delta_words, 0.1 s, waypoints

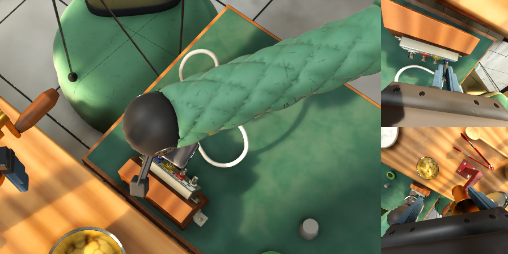R -297 705 238, 0 100 0, -100 0 -9, 110. L -93 993 399, -1 97 23, -83 -14 54, 10. Camera 1812, -5 92 40, 100 5 0

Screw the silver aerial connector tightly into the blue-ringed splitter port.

R left 2 tipaway 0 L left 1 down 2 away 1 tipnear 25 cw 34 tipright 31 close 10
